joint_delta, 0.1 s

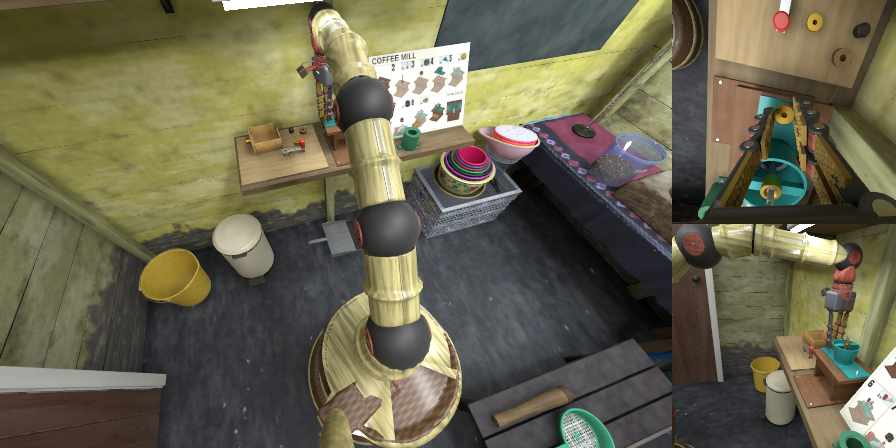R joints 22 44 8 44 0 84 70, 752 -297 924, 1 -1 -100, 100 -5 1, 23. Torso joints 6. Base. Camera 37 148 1484, 44 -30 -84, -56 -83 0

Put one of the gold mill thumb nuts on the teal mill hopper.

R500501500500503501764510 B500500500
